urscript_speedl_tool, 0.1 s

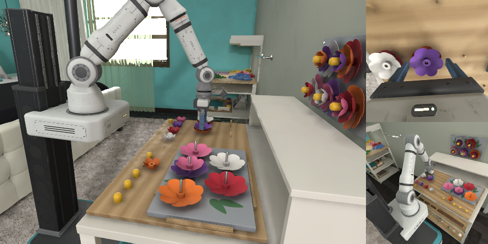R 95 333 978, 0 100 0, -20 0 -98, 94. Base. Camera 1148, 0 32 95, 100 -1 0

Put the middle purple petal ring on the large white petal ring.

speedl(in_tool([-0.006, -0.001, 0.010, 0.00, 0.00, 0.00]), a=5)
rq_move(37)
set_base([0.000, 0.000, 0.00])
